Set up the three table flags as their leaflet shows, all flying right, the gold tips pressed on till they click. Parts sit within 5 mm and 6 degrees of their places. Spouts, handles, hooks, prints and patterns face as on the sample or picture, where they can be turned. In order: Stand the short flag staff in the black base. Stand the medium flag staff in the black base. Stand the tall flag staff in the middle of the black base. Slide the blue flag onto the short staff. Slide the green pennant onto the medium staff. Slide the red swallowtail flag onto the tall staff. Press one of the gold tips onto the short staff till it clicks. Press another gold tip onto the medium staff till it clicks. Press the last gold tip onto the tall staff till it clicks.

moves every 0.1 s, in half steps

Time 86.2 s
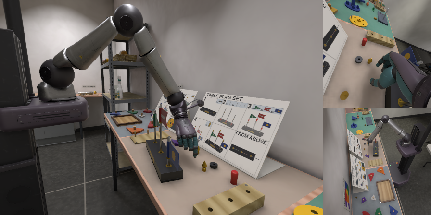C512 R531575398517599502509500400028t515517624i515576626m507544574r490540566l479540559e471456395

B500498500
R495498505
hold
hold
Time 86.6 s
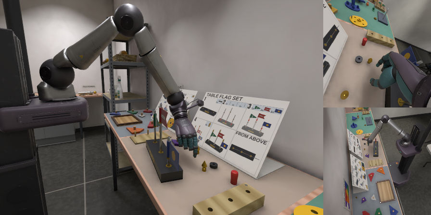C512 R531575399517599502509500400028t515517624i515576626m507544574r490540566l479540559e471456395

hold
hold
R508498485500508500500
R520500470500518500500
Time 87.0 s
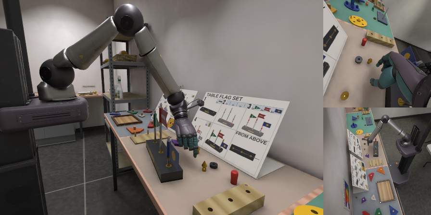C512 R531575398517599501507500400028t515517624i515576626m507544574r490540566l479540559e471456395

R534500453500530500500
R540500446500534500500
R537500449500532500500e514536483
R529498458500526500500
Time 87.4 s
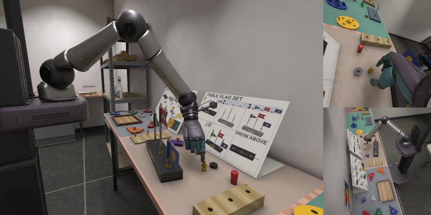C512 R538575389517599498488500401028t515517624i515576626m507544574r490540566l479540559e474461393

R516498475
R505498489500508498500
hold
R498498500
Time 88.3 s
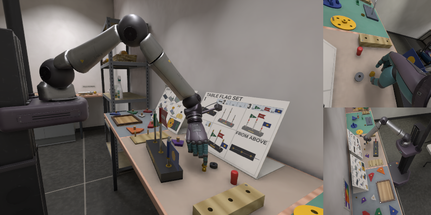C512 R539578387517598497483500401021t515522625i515571626m507544574r490540566l479540559e475464392

R498540500t500505500i500494500
R498538500t500504500i500494500
R497532497498500500500t500504500i500494500
R497520497t500505500i501494500
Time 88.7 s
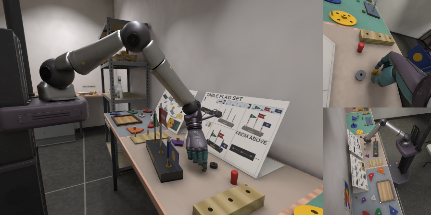C512 R539584386517598497483500401013t515526625i515564626m507544574r490540566l479540559e477469393

Rt500505500i501494500
Rt500505500i501494500
Rt500505500i501494500
R498498501t500505500i501494500
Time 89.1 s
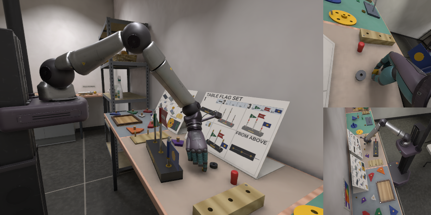C512 R539585386517598496483499401005t515531625i516559626m507544574r490540566l479540559e477470393

Rt500503499i500496499
Rt501509497i501490496m500500499r500500498l500500499
Rt501515495i502485494m500500497r500500497l500500497
Rt502517495i503485494
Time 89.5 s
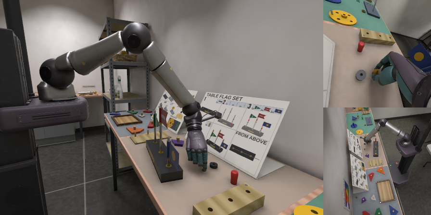C512 R539585386517598496483499401003t515533624i516557625m507544572r490540564l479540558e478470393

Rm500500497r500500497
Rt502515495m500500497r500500497l501500498
Rm500500497l501501498
Rm500500497r500500497l500501498
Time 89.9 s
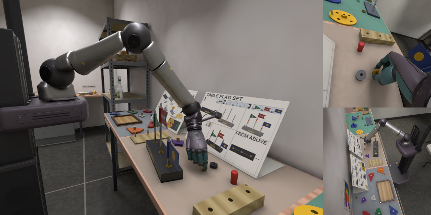C512 R539585386517598496483499401002t515533624i517557626m507544568r490540561l479540555e477470393

Rm500500497l500500498
R498488500m500500497r500501497l500500498e496496491
R498468500
R496440499m500500497l500501498
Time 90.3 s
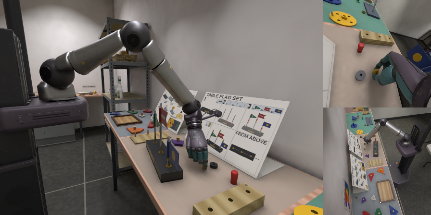C512 R539582386517598496483499401002t515533624i517557626m507544565r490541558l479540553e477469393

R497414497
R489412493500494500500m500501498r499501499e466436486
R481426485500484500500
R472454473500474502500
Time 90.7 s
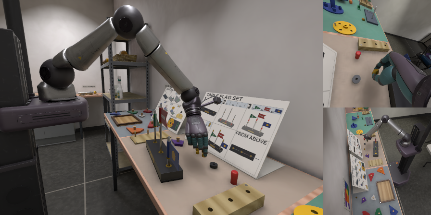C512 R538569385518598497488499401003t515533624i517557626m507545563r490542557l478541552e472458391

R468482461500466500500t503514495r500501499l500501499
R471492460500460500500
R478484464500456500500
R487462468500456500500e454454468
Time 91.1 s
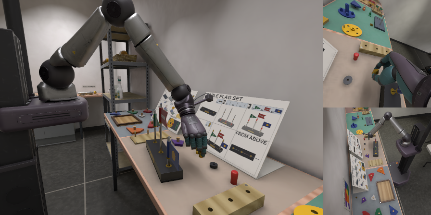C512 R534566378517598501512499401003t516533624i517556625m507545563r490542556l478542551e465450386

R494442472500456500500
R496428474500456500500
R493420478500454500500
R484420482500454500500
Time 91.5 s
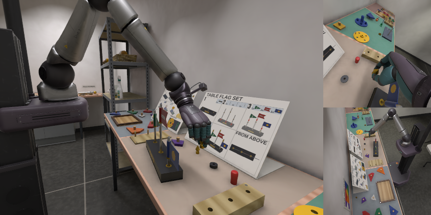C512 R533554374516599506538499408003t516533624i517556625m507545563r490542556l478542551e455440382

R472424489500454500500e420440481
R462436497500456500500
R452448503500456500500
R444462511502454500500
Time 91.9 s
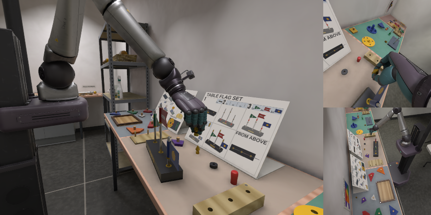C512 R527544374514599510561499421003t516533624i517556625m507545563r490542556l478542551e442431379

R435470515500454500500
R427476521500454500500
R420480526500454500500
R420492526502458500500
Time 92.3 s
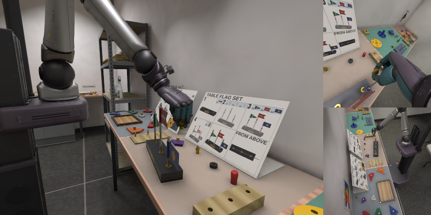C512 R514540378511599513581499441003t516533624i517556625m507545563r490542556l478542551e429423381

R428510524502464500500
R444528517502474500500
R467538510
R485534504500494500500
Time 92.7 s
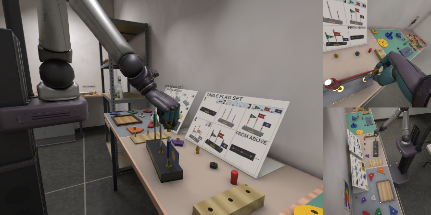C512 R505544381508598515588500453003t516533624i517556625m507545563r490542556l478542551e423423376

hold
hold
hold
hold
hold
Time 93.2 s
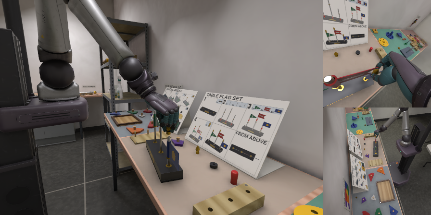C512 R505546381508599515588500453003t516533624i517556625m507545563r490542556l478542551e424425373

Rt503515496r500501500
R500500500
hold
hold
hold
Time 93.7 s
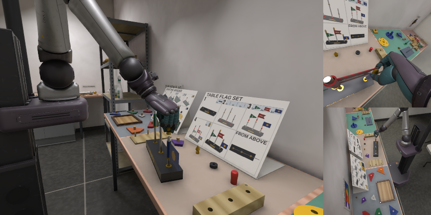C512 R506546381508599515588500453003t516533624i517556625m507545563r490543556l478542551e424425372

R496508499501500496500
R498510500500500490500
R498512500500500490500
R500508500
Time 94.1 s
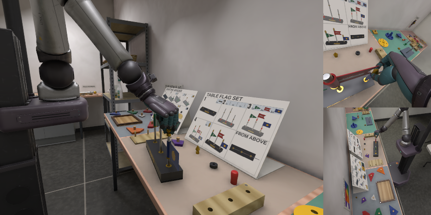C512 R506548381512598515588496453003t516533624i517556625m507545563r490543556l478542551e423429366

R500508502
R500508502
hold
R498504500
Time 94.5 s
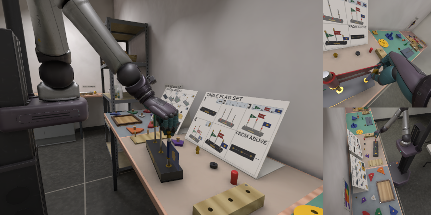C512 R506549381513598515588496453003t516533624i517556625m507545563r490543556l478542551e423431363

hold
hold
hold
R500504502t503518494i502483493
R500508502t504524490i503476488
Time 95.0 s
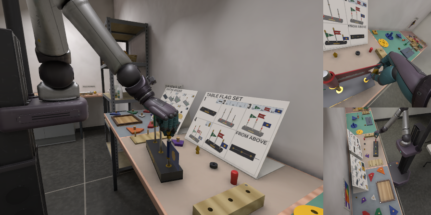C512 R506550381513598515588496453003t517533624i517556625m507545563r490543556l478542551e423431363

R500510502t504525490i503475488
R498510500t504526489i504474487
R498510500
R498510500
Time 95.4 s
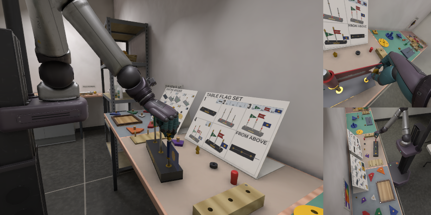C512 R506551381513598515588495453002t518534624i516556625m507545562r490543556l478542551e424433361

R498512501
hold
hold
Rt501525490i505475488
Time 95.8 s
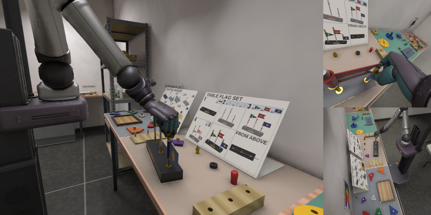C512 R506551381514598515588495453002t519534624i516556625m507545562r490543556l478542551e424433360

hold
hold
R498512501t501532486i507468483
R498516501t501533484i507467481
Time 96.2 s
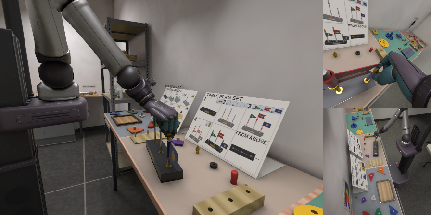C512 R506551381514598515588495453001t519534624i516556625m507545562r490543556l478542551e424433360

R498518501
R496520501t501534484
hold
hold
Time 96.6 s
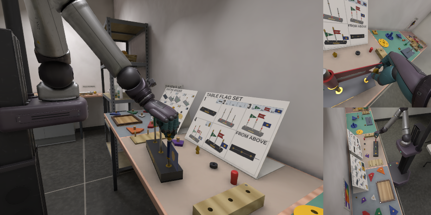C512 R506551380514598515588494453001t519535624i516556625m507545562r490543556l478542551e424434360

hold
R498520501
hold
hold
R496510501t500528488i505472486
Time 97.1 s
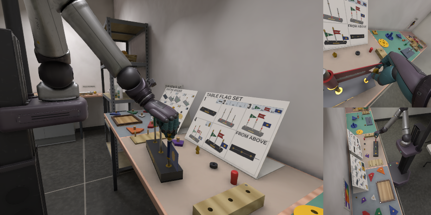C512 R506551380514598515588494453001t519535624i516556625m507545562r490543556l478542551e424434360

R495500503t499523491i504476489
Rt499520493i504480491
R498500501t499517494i502482492
R498500501t500516495i503484494
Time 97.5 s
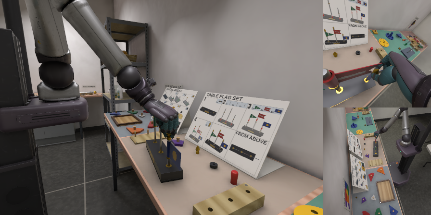C512 R506551381513598515588495453002t517534624i516556625m507545563r490543556l478542551e424433361

Rt500515496i503485495
Rt500514496i502486495
Rt500513496i502486495
hold
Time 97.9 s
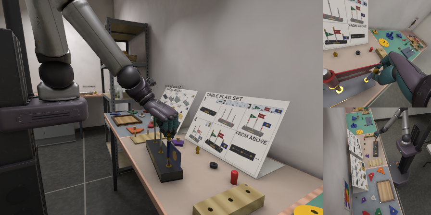C512 R506551381513598515588495453003t517533624i516557626m507545562r490543556l478542551e424433361

R498502500500504500500t501513496i502487495
R498502500500514500500t501512496
R498502501500518500500
R498500501500514500500
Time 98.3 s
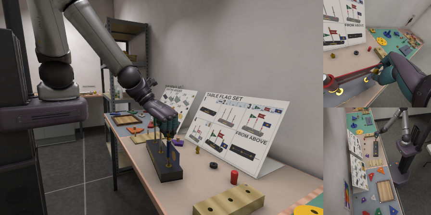C512 R506551381514598514585495447003t517533624i516556625m507545562r490543556l478542551e425433361

Ri502489496
hold
hold
hold
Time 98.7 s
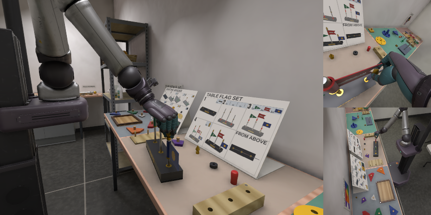C512 R506551381514598514584495446003t517533624i516557625m507545563r490543556l478542551e425432362

Rt501508498i501493498
Rt500502500i500498500
Rt500498500i500501500
Rt500496500i500503500
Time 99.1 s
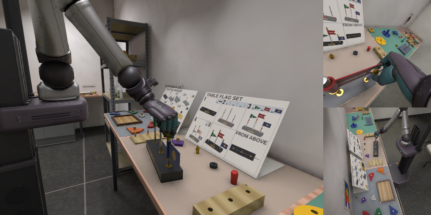C512 R505551381514598514584495446005t517531624i516558626m507545563r490543556l478542551e425432362

R500500502t500494499i499508499m500500501r500499501l500500501
Rt499482500i499521499m500499505r500498503l500498504
Rt499487500i499517500m500499504r500499503l500499503
R500496500t499492500i500510500m499499507r500498506l500499504
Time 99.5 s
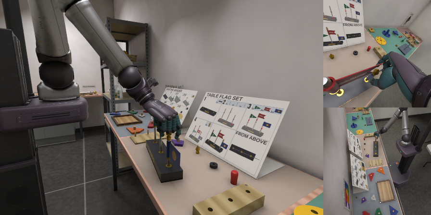C512 R506551381514598514584496446028t516517624i515576625m507544567r490542559l478541554e425432362

R498486500m499499507r500500504
R498472500m500500506r500499503l501498504
R498458501m500500504r500500502
R500450502r500500502l501499503
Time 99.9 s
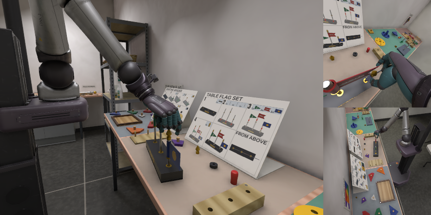C512 R506546381514598514584495446028t516517624i515576625m506543574r490541563l479539558e423429366

R500454502r500500502
R500464500r500500502
R498478500
hold
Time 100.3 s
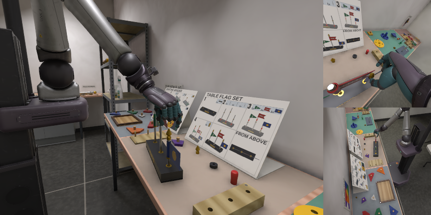C512 R506540381514598514584495446028t516517624i515576625m506543574r490541566l479539559e420423373

hold
hold
R501512488506490499500
R500526475513480499500
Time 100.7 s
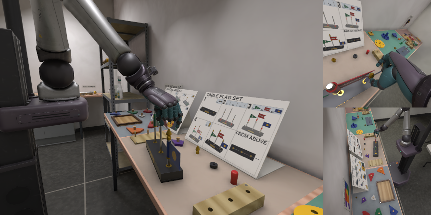C512 R506541380514598516585496448028t516517624i515576625m506543574r490541566l479539559e419423372

R502538459519472496500
R501544455521468497500
R499546461517470496500
R497550470513476497500
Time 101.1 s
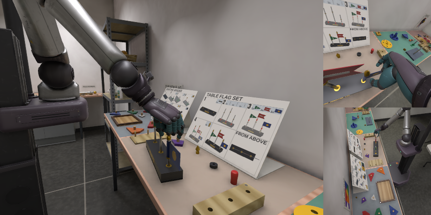C512 R506549373511595529593500464028t516517624i515576625m506543574r490541566l479539559e416433357

R497550485509486498500
R498548493
R495534497
R490520498
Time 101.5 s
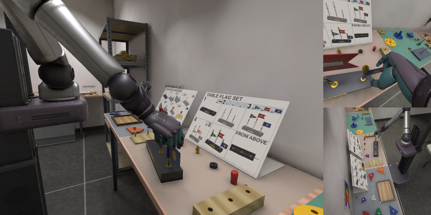C512 R505556372511594533595500468028t516517624i515576625m506543574r490541566l479539559e415443346

R486508497
R484502496
hold
R494498501
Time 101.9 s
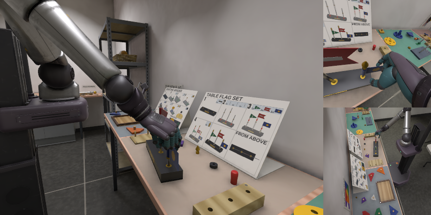C512 R503557371511594532595500468028t516517624i515576625m506543574r490541566l479539559e413445345

hold
hold
hold
R506492501
R511482505
